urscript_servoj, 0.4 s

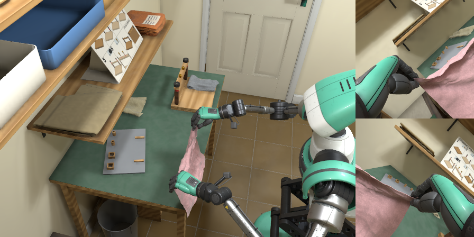R joints 46 36 -34 120 16 -66 38, 602 -106 205, 50 12 -86, 84 19 51, 0, tips 13 44 124, 21 52 126, 4 48 126, -13 47 121, -28 49 110. L joints 38 65 -26 118 44 -38 28, 599 228 206, 52 -17 -84, -78 30 -55, 0, tips 12 -44 124, 20 -51 126, 3 -49 125, -12 -47 122, -27 -49 109. Torso joints 196. Base. Camera 395 999 1286, 19 -71 -67, -97 -26 0
servoj([0.8045, 0.6252, -0.5938, 2.0895, 0.2818, -1.1438, 0.6566]) # right
rq_move(255) # right
set_thumb([0.013, 0.044, 0.124]) # right
set_index([0.021, 0.052, 0.126]) # right
set_middle([0.004, 0.048, 0.126]) # right
set_ring([-0.013, 0.047, 0.121]) # right
set_little([-0.028, 0.049, 0.110]) # right
servoj([0.6714, 1.1278, -0.4531, 2.0615, 0.7666, -0.6620, 0.4868]) # left
rq_move(255) # left
set_thumb([0.012, -0.044, 0.124]) # left
set_index([0.020, -0.051, 0.126]) # left
set_middle([0.003, -0.049, 0.125]) # left
set_ring([-0.012, -0.047, 0.122]) # left
set_little([-0.027, -0.049, 0.109]) # left
set_torso([0.196])
set_base([0.000, 0.000, 0.0000])

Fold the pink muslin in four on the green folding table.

servoj([0.8047, 0.6018, -0.6021, 2.0113, 0.2463, -1.0514, 0.6466]) # right
set_thumb([0.017, 0.063, 0.116]) # right
set_index([0.020, 0.039, 0.121]) # right
set_middle([0.004, 0.042, 0.123]) # right
set_little([-0.028, 0.050, 0.110]) # right
servoj([0.7104, 1.0590, -0.4909, 1.9732, 0.7576, -0.6248, 0.4319]) # left
set_thumb([0.017, -0.063, 0.116]) # left
set_index([0.020, -0.037, 0.120]) # left
set_middle([0.004, -0.045, 0.123]) # left
set_base([0.000, 0.000, 0.0001])
